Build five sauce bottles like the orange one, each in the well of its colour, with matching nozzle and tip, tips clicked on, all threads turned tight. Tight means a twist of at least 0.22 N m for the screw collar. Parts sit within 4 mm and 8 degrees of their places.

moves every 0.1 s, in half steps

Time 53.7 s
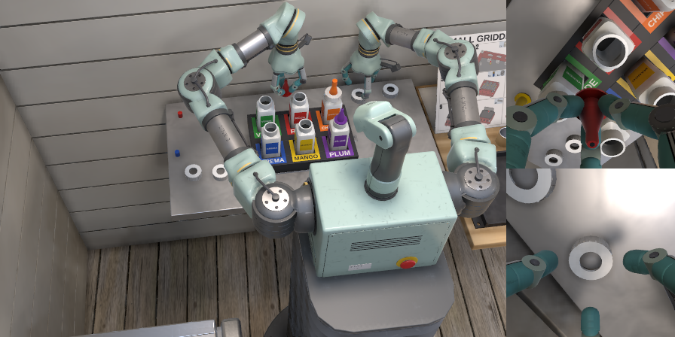C555 R576861583499600504419502441062t500461647i534520646m466519647e621784528 L518824549500600500598500479014t500516646i512492646m487493646e463782508

R500504497503500500500 L565514519
L536520510
L515518504
L503510500
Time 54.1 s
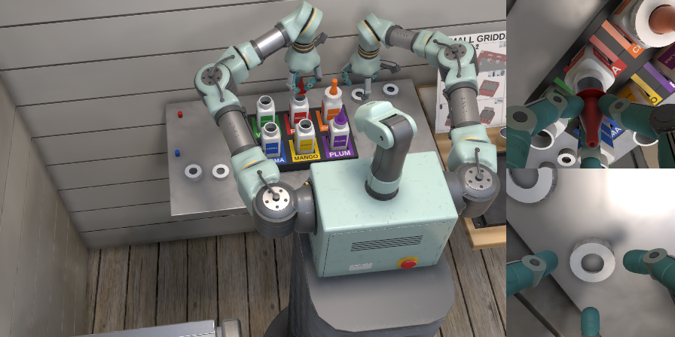C555 R576862583499600505419503441062t500461647i534520646m466519647e622785528 L526827552500600500598500479014t500516646i512492646m487493646e471783511

hold
L500500497
hold
Li482512488m520510487
hold
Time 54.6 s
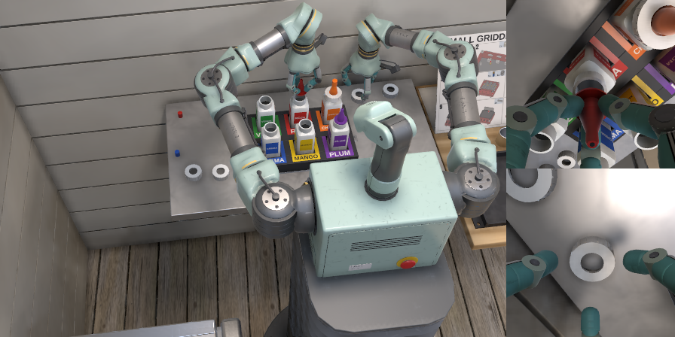C555 R576862583500600505419503441062t500461647i534520646m466519647e622785528 L526828552500600500598500479014t500516646i513492646m487493646e471784511

hold
hold
R498496496 L498498496
hold
hold
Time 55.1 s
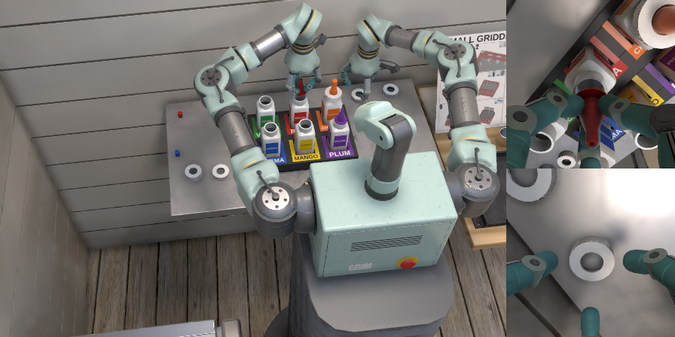C555 R576861583500600505419503441062t500461647i534520646m466519647e621785528 L526828552500600500598500479014t500516646i513493646m487492646e471784511

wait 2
R500506497 L500502497
R500516497 L498510499
R500530497 L500518500
R500538497 L500524500
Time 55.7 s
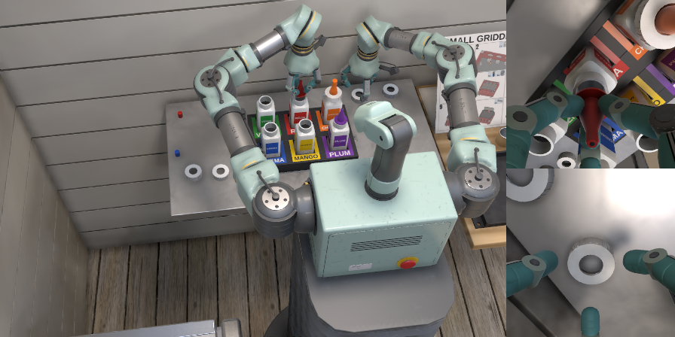C555 R576864583499600505419503441062t500461647i534520646m466519647e621787528 L526829552500600500598500479014t500516646i513493646m487492646e470785511

R500540497 L501524498
R501534496 L500522497
R501522496 L500514497
R501512496 L500508497
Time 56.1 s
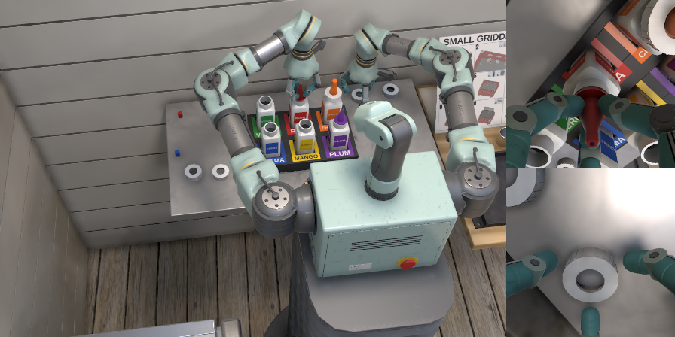C555 R576870583500600505419503441062t500461647i534520646m466519647e620791528 L526834553500600500598500479014t500516646i513493646m487492646e470788511

hold
hold
hold
Rt500504500i497498500m504498500 Lt500488494i485508491m515508491
Rt500505500i496498500 Lt500496498i495503497m505503497
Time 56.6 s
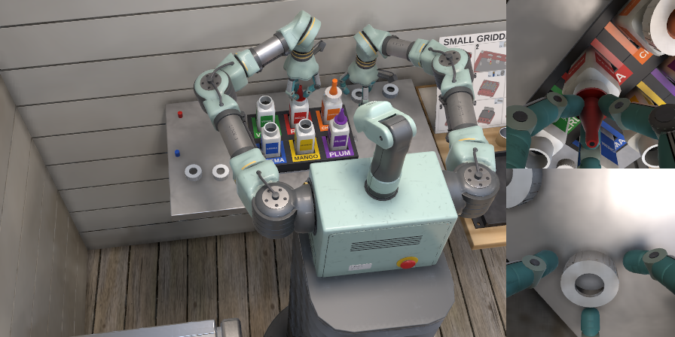C555 R576871583500600505419503441061t500461647i534519646m467519647e620791528 L526834553500600500598500479014t500516646i513493646m487492646e470788511

R500496497500498500500t500505500i496498500m504498500 Lt500501500i501500500m499500500
Rt500505500i496498500m504498500 L500496497501502498500t500502500i502499500m498499500
Rt500505500i496498500m504498500 L500482497t500503500i503499500m498499500
R501494496500498500500t500505500i496498500m504498500 L501464496t500504500i503498500m497498500
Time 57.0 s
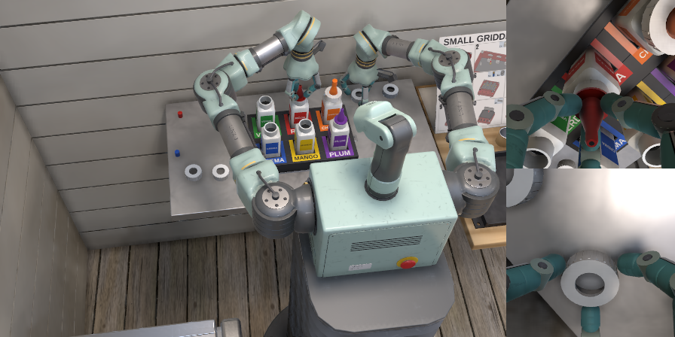C555 R576871583499600505420503440049t500468646i529517646m472516647e620791528 L526834553501600500598499478020t500519647i515491646m485491646e470788511

R501480496t500505500i496498500m504498500 L500430494500510500500t500507500i507496500m494496500
R502460494500496500500t500505500i496498500m504498500 L496406489500520500500t500505500e510434498
R502430486500484500500t500503499i496498499m504497499 L490396478500530500500m495497500e498430490
R499404473500470500500t500509496i488493495m512493495 L482404466500536500500t500501500e487436484
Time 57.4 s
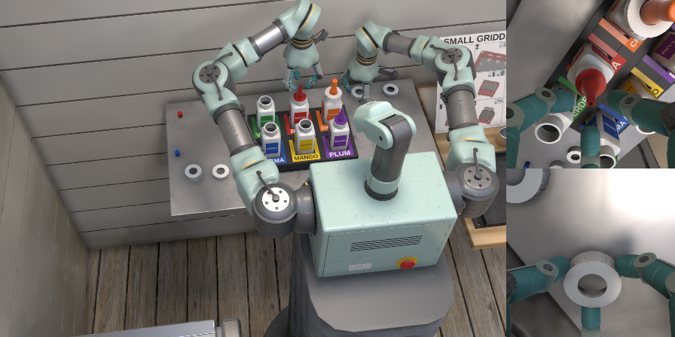C555 R576866583499600505422503438044t500472647i527516647m474516647e621788528 L525821551501600500595499469033t500525647i521488646m479488646e470779510

R496388452500456500500t500514494i481488491m519488491 L471426451500538500500
R492386433500446500500t500516494i480488491m521488490 L461454435500540500500
R492394414500440500500t500515494 L448488419500544500500
R489400402500436500500m520489491 L440514407499550502500
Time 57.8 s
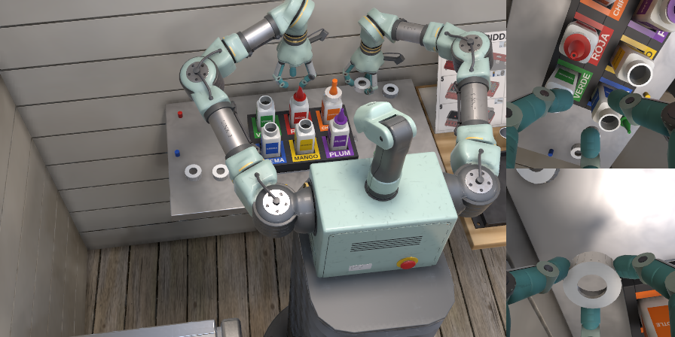C555 R575848573498600505443503418041t500473646i526515646m475514646e629774525 L519811542501600500585499448035t500525647i522487646m478487646e462772505

R489410393498432499500 L437538402499556502500
R487416389497430500500 L436554399499562502500
R480418391497428500500 L438562400500564500500e418550446
R472416397499428502500 L438566400500564500500
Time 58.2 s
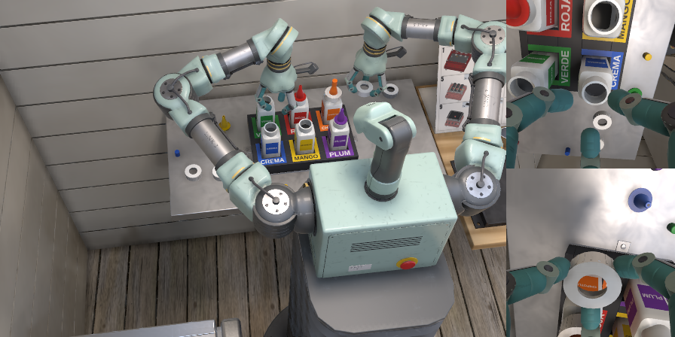C555 R572833555496600504480503402041t500473646i526515646m475515646e636762520 L508820525500600500562500422035t500525647i522487646m478487646e446777496

R456414413500430500500 L440568401500564500500
R442412432500430500500 L441572403499562502500
R424410456498430499500 L444580408499560502500
R411412482498428499500 L448586416499558502500
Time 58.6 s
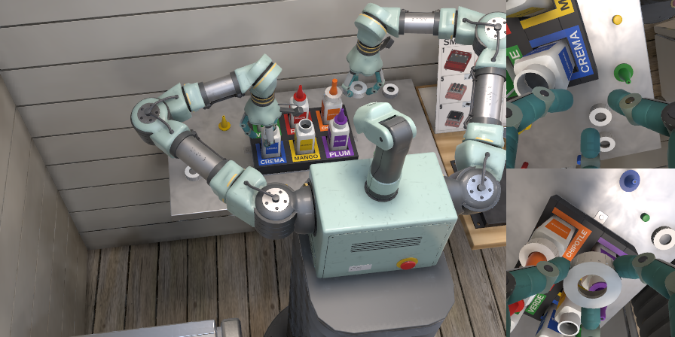C555 R563818543495600502522503402041t500473646i526515646m475515646e632752518 L498832509500600501529501404035t500525647i522487646m478487646e433785484

R400416504498428499500 L456594428500554500500
R395422521500430500500 L464598440498550499500
R395436531499434502500 L477590456498540499500
R396452535500438503500 L486576473499530502500
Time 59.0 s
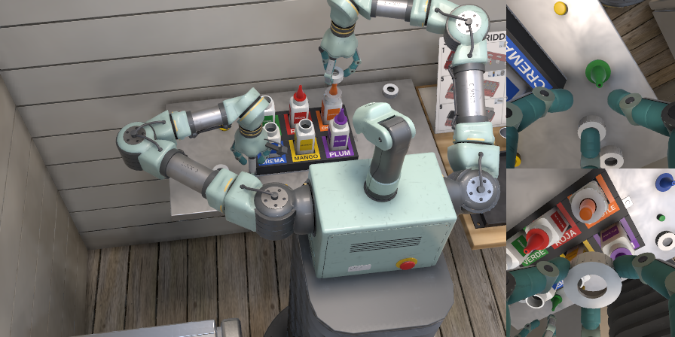C555 R545805545496600499559502419041t500473646i526515646m475515646e612746517 L491849499501600500500500400035t500525647i522487646m478487646e426793473

R406480533502444501500 L495552485500520500500
R420508529502452501500 L501532493500512500500
R438540523502456501500
R455564516502460501500 L504504498
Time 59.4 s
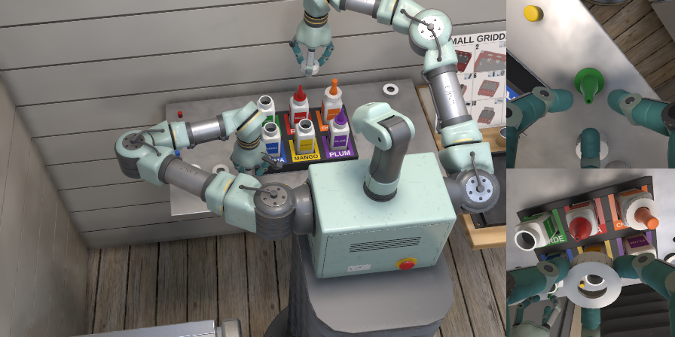C555 R530805551496600497581502441041t500473646i526515646m475515646e594749516 L490856497501600500490500400035t500525647i522487646m478487646e425797471

R471576509502464501500
R486574504502470501500
R494556500500478500500
R501534498500486500500
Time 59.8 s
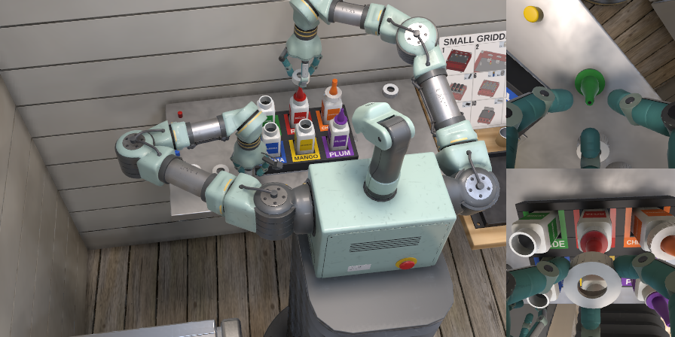C555 R526818552496600497590502457041t500473646i526515646m475515646e590757519 L490857497501600500490500400035t500525647i522487646m478487646e425797471

R503514497
R503504497502498501500
hold
hold
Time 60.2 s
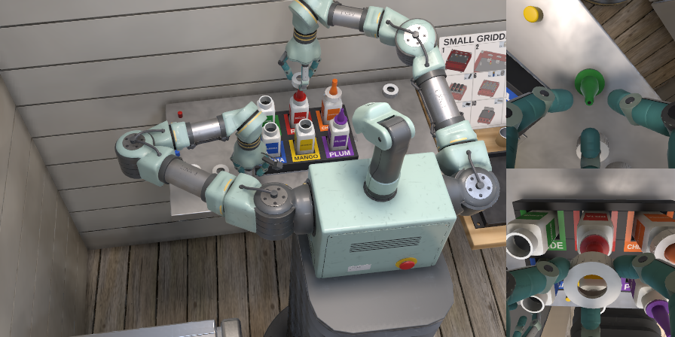C555 R526820552496600497592502460041t500473646i526515646m475515646e590758519 L490857497501600500490500400035t500525647i522487646m478487646e425797471

Ri480490491
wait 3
R505498497 L504496498
hold
hold
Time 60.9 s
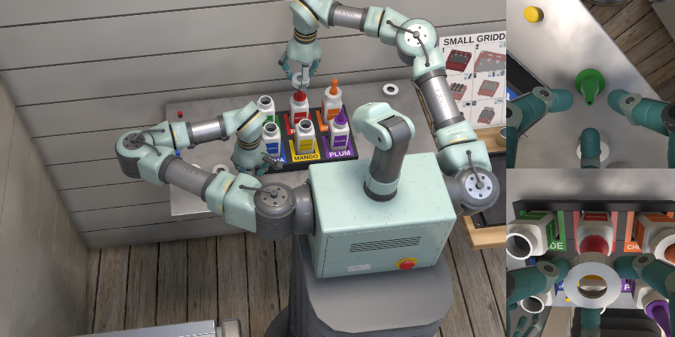C555 R526820553496600497592503460041t500473646i526515646m475515646e590758520 L490857497501600500490500400035t500525647i522487646m478487646e425797471

hold
hold
R503508497500478500500 L503510500
R501522496500456500500 L503522500
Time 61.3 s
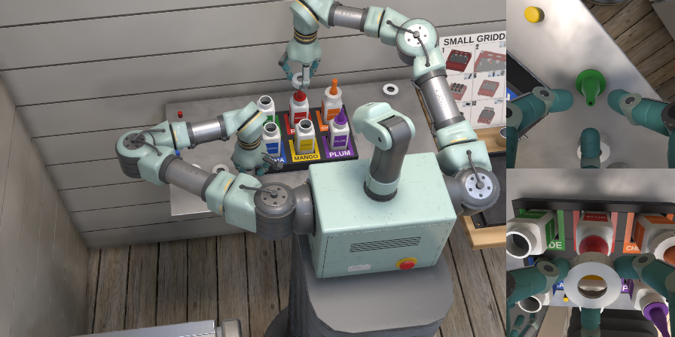C555 R526821552496600497594503465041t500473646i526515646m475515646e590758520 L490857497501600500490500400035t500525647i522487646m478487646e425797472

R501540496501432498500 L506540500
R500550497501418498500 L504548498502500501500
R501554496500410500500 L503550500
R503550497502404501500 L501542498
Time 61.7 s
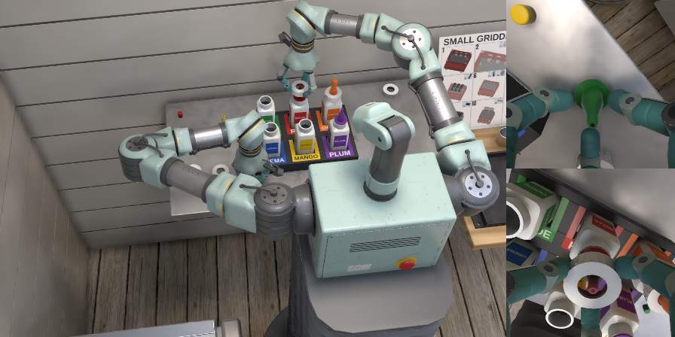C555 R525829552498600496599502512041t500473646i526515646m475515646e589763521 L490866497500600500490500400035t500525647i522487646m478487646e426801472

R504540495502388501500 L503530497
R504528495502372501500 L503516497
R502518494500358500500
R501514496500354500500
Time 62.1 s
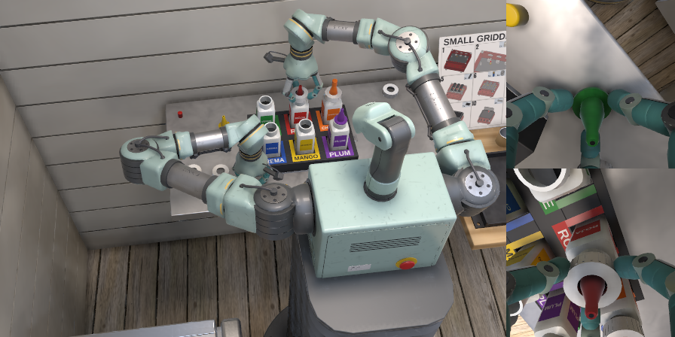C555 R526835552501600496564502577041t500473646i526515646m475514646e587766521 L491869497500600500490500400035t500525647i522487646m478487646e426804472

R503510497500352500500m521490491
R504508498500356500500
R505510497500378500500 L503498500
R504504498500408500500
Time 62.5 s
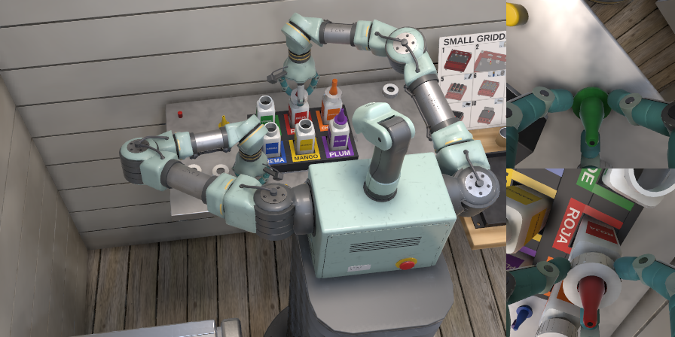C555 R526836552504600498491502600041t500473646i524517645m473513646e586766521 L490869497500600500490500400035t500525647i522487646m478487646e426804472

R503500497500444500500
R504500498i485485492m525495490
Ri486482492m526497490
Ri487480492m526498490
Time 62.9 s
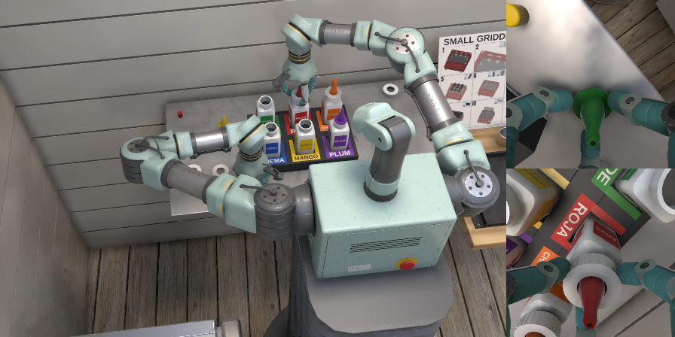C555 R526836552504600499475502597041t500473646i522519645m473510646e586766521 L491869497500600500490500400035t500525647i522487646m478487646e426804472

R503500497m526499490
Ri488479492
R503500497500516500500t500522490i479474485m535494484
R503500497500550500500t500526487i474471481m539492479
R501502498500588500500t500527487i473471480m539491479
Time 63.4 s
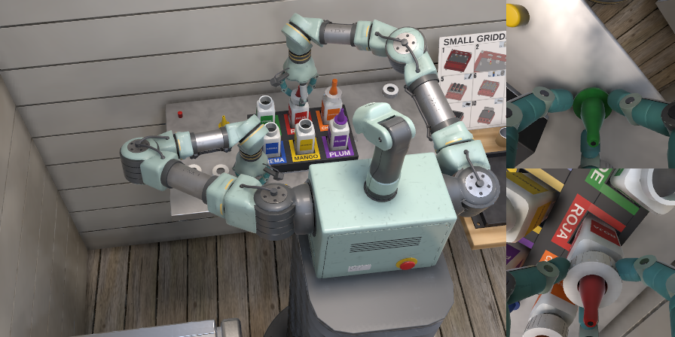C555 R526836552504600498491502600041t500473646i526516646m476513645e586766521 L491869497500600500490500400035t500525647i522487646m478487646e426804472

R500502497500618500500
R500504497500634500500i466476479m532489482
R501506498500642500500i462482479m527485484
R503504500500646500500i457488478m520481486
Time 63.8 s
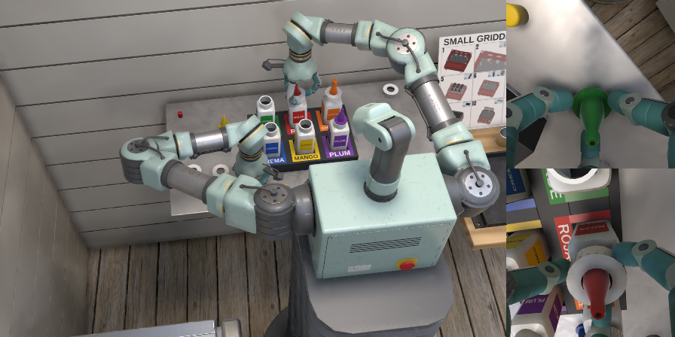C555 R525836552501600496562502579041t500474645i535508646m486520643e586767521 L490869497500600500490500400035t500525647i522487646m478487646e426804472

R503504500500646500500i456489478m519479486
R504504498500646500500i456489478m519478486
R504504498500646500500
R503504497499648502500m524479484
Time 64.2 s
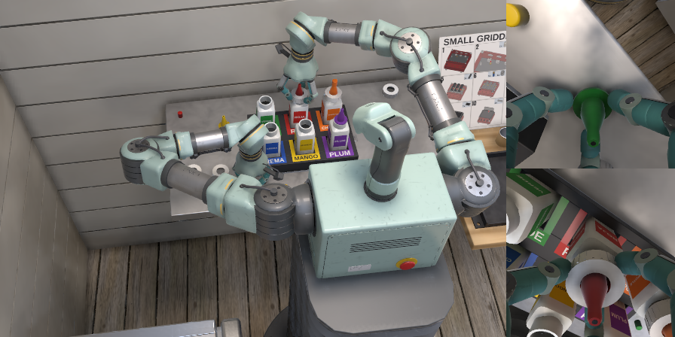C555 R525836552498600497600502506040t500474645i529515646m479516645e589767522 L491869497500600500490500400035t500525647i522487646m478487646e426804472

R504504498499648502500i460482477m528481483
R504504498499648502500
R506504500500646500500t501525487i463481478m531482481
R506504500500646500500
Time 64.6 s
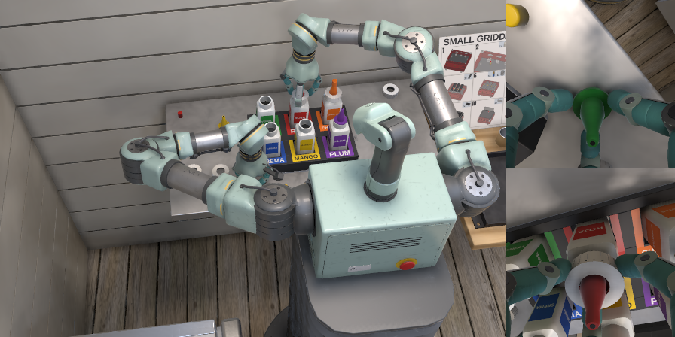C555 R526837552496600499571502429040t500474645i528515646m477515645e591768523 L491869497500600500490500400035t500525647i522487646m478487646e426804472

R506504500500646500500
R504504498500648500500
R504502498502648501500
R505502497502648501500
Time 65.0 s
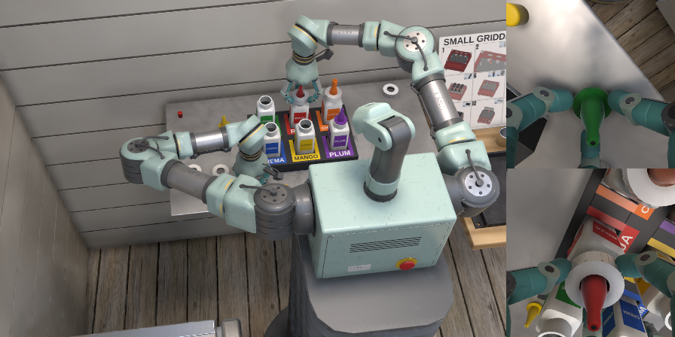C555 R526837553497600503494502400040t500474645i528515646m477515645e592767523 L490869497500600500490500400035t500525647i522487646m478487646e426804472

R505502497502646501500
R505502497500646500500
R504504495500646500500
R504504495500648500500
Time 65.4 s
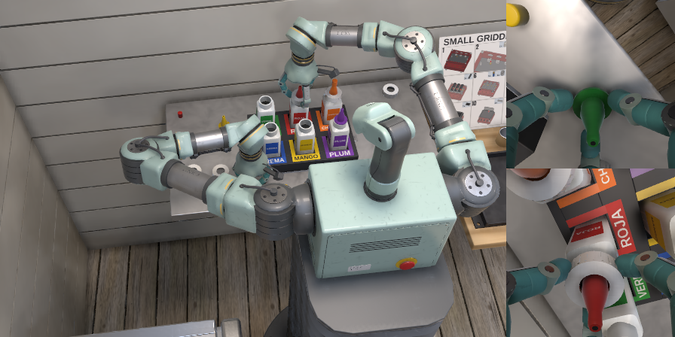C555 R526837553500600504422502438040t500474645i528515645m477515645e591767523 L491869497500600500490500400035t500525647i522487646m478487646e426804472

R502502494500648500500
R502502494500648500500
R502502494500646500500t501525488i463482479m530482482
R502504494501634498500
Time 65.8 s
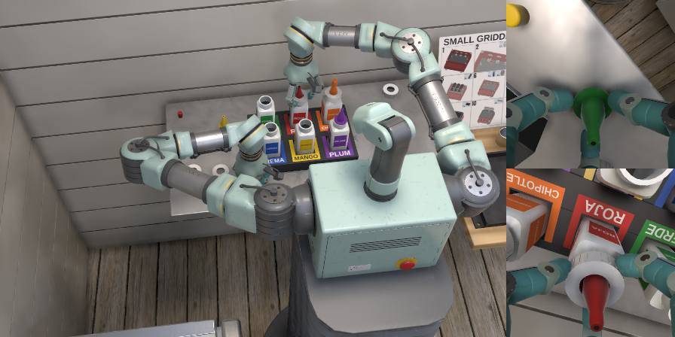C555 R526837552502600503402502518040t500474645i528515646m477515645e589768523 L491869497500600500490500400035t500525647i522487646m478487646e426804472

R501504496501612498500
R501502496500580500500t501525488i462482478
hold
R503502497500520500500 L501498498
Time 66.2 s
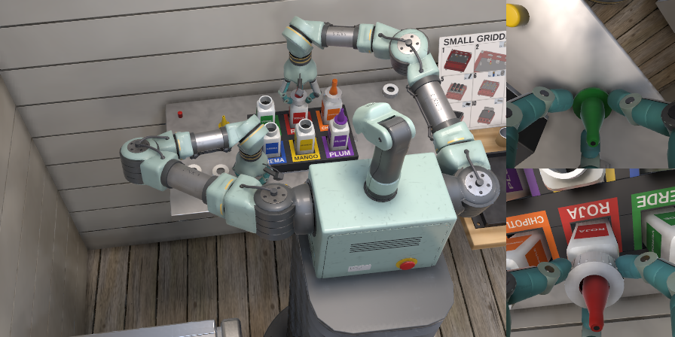C555 R526837552503600502418502557040t500474645i527516646m477514645e588769522 L491869497500600500490500400035t500525647i522487646m478487646e426804472

hold
hold
hold
R503498497500500500500
hold
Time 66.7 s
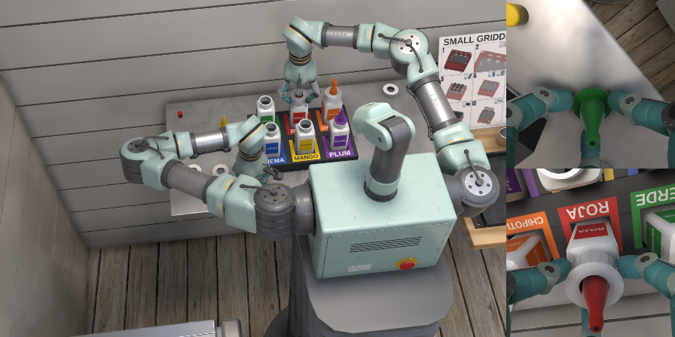C555 R526837552504600502418502558040t500474645i527516646m476514645e588769522 L490869497500600500490500400035t500525647i522487646m478487646e426804472

hold
hold
R503498497
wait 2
R503498497500500500500
hold
Rt501525488i463480477
Rt501525488m531483482
Rt501525488
Rt501525488
Rt501514494i478488490m518490492
R503502497t500501500i498499500m502499500
R504504495498484499500t500499500i501501500m499500500
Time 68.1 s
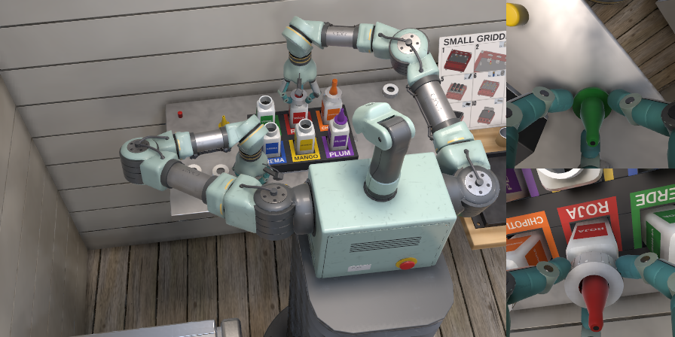C555 R526837552503600502418502557043t500472646i527517646m475515646e588769522 L490869497500600500490500400035t500525647i522487646m478487646e426804472

R504504495498452499500t500498500i502501500m498501500
R503502497497414500500t500497500i503501500m498502500
R501498498497382503500t500497500i503501500m498502500
R503494500496364505500t500497500i502501500
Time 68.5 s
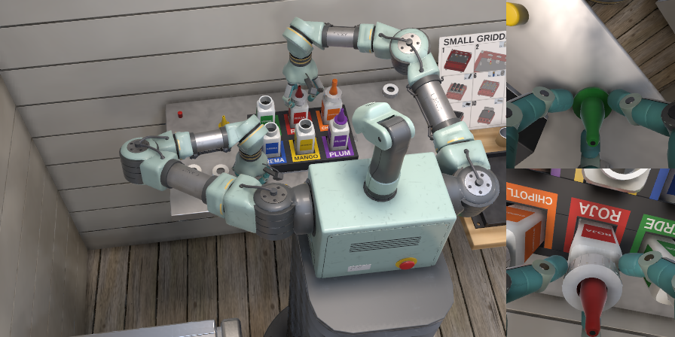C555 R526838552502600502401502510050t500469646i530518646m472517646e589769523 L490869497500600500490500400035t500525647i522487646m478487646e426804472

R504492498496356505500i499500500
R503492497496354502500t500498500m499501500
R501494498497352500500i499499500m499501500
R500496497497352500500
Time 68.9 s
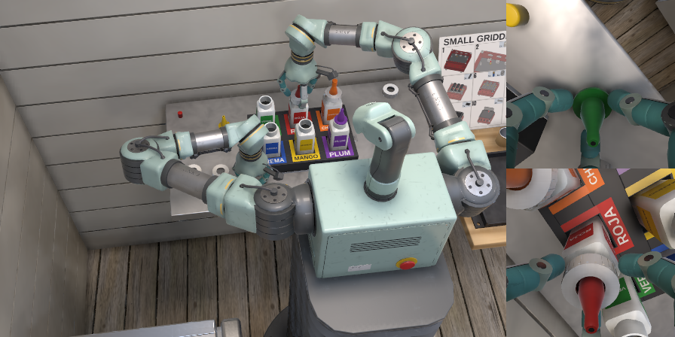C555 R526837552500600500427500431052t500467646i530518646m471518646e590768523 L491869497500600500490500400035t500525647i522487646m478487646e426804472

R503498497500352500500t500499500m499500500
R503498497500352500500t500498500i501500500m498500500
R504496498500352500500
R504496498500352500500t500498501i501500501
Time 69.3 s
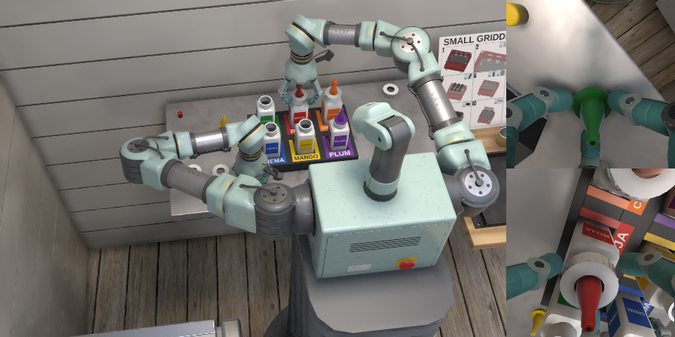C555 R526837552500600500505500400054t500465646i530518646m469518646e589767522 L490869497500600500490500400035t500525647i522487646m478487646e426804472

R503496497500352500500
R503498497500352500500
R503498497500352500500
R503498497500352500500
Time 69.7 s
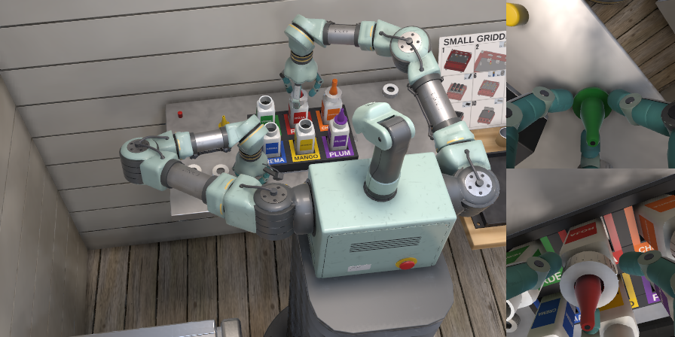C555 R526837552501600500580499440055t500464647i531518647m469518646e589767522 L490869497500600500490500400035t500525647i522487646m478487646e426804472

R503496497500352500500
R503496497500352500500
R503498497499352502500
R503498497499352502500
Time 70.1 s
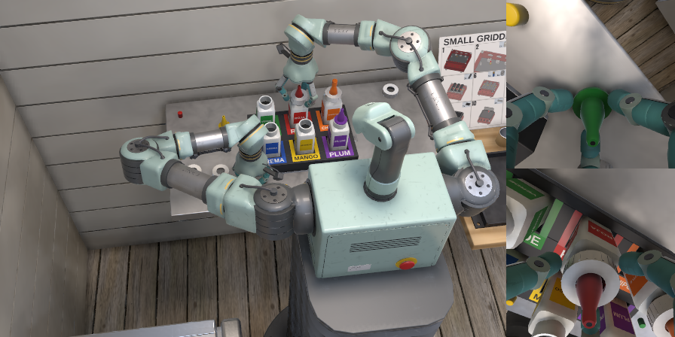C555 R526837552500600500598500522055t500464647i531518647m469518646e589766522 L490869497500600500490500400035t500525647i522487646m478487646e426804472

R504498498500352500500
R504498498500362500500
R503498497500386500500
R503498497500418500500
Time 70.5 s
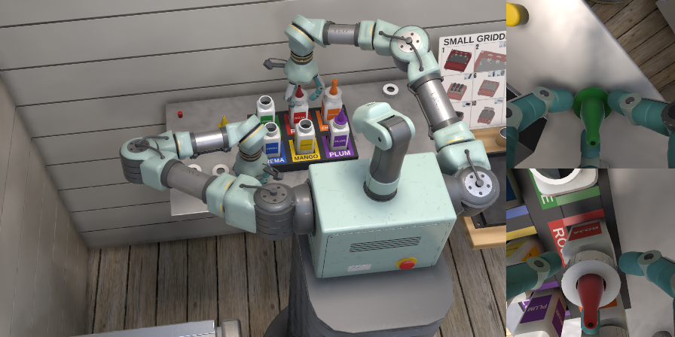C555 R526837552501600500556500583055t500464647i531518647m469518646e589766522 L490869497500600500490500400035t500525647i522487646m478487646e426804472

R503496497500454500500
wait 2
R503498497
hold
Rt500504500i496498500m502499501
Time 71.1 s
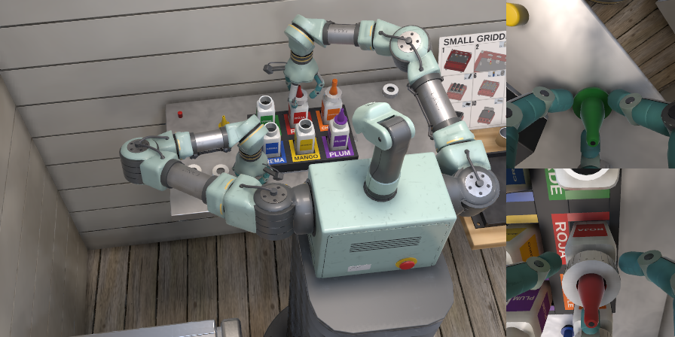C555 R526837552501600500544500590055t500464647i531518647m469518646e589766522 L490869497500600500490500400035t500525647i522487646m478487646e426804472

Rt500506500i495497500m504498501
Ri495497500m504498500
Rt500506500i495497500m505497500
R503498497500506500500t500501500i499500500m505497500
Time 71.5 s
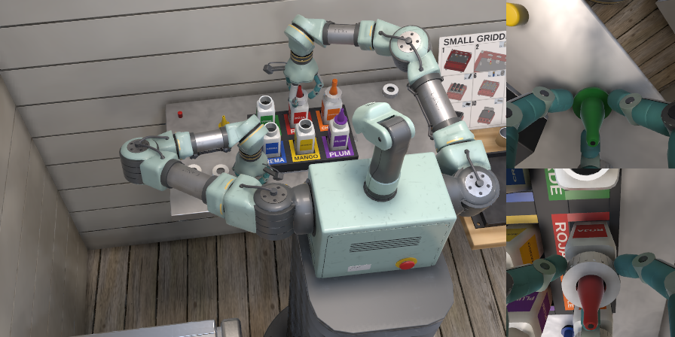C555 R526837552501600500544500590046t500470647i527515647m473516647e589766522 L490869497500600500490500400035t500525647i522487646m478487646e426804472

R503498497500534500500m505497500
R503498497500568500500t500511496i487492494m512493495
R503498497502604501500t500523491i473484486m524486487
R503498497502628501500t500532484i463479476m533480477
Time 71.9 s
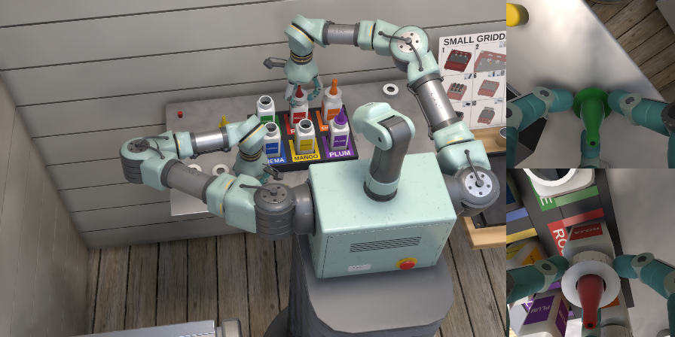C555 R526837552501600500570500571042t500471647i526514646m476515647e588766522 L490869497500600500490500400035t500525647i522487646m478487646e426804472

R503498497502642501500t500530485
R504496498500646500500
R504496498500648500500m532479479
R504496498500650500500
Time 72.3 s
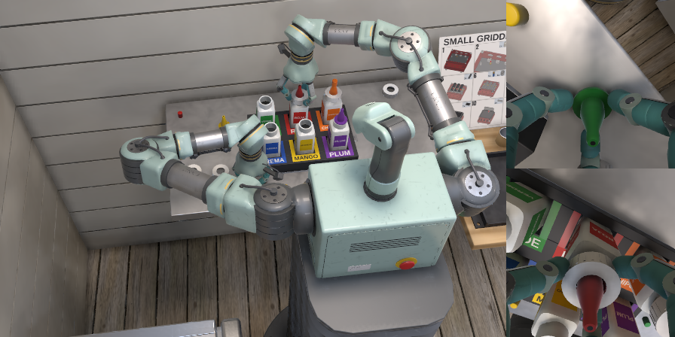C555 R526837552500600500600500496040t500472646i525514646m477515646e589766522 L490869497500600500490500400035t500525647i522487646m478487646e426804472

R503498497500650500500
R503498497500650500500
R503498497500648500500
R503498497501648498500
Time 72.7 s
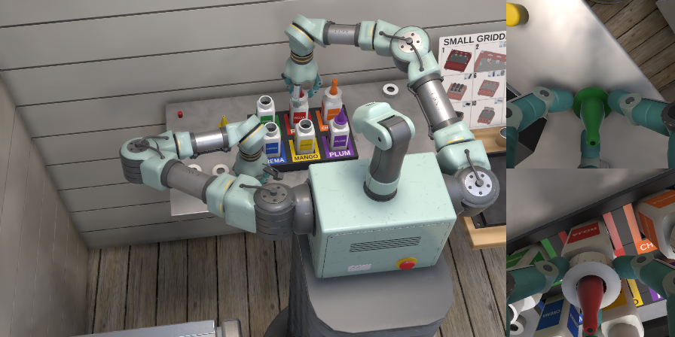C555 R526837552500600499561500420040t500472646i525514646m477515646e589767522 L490869497500600500490500400035t500525647i522487646m478487646e426804472

R503498497501648498500m531478479
R503498497500648500500
R503498497500650500500
R503498497500650500500
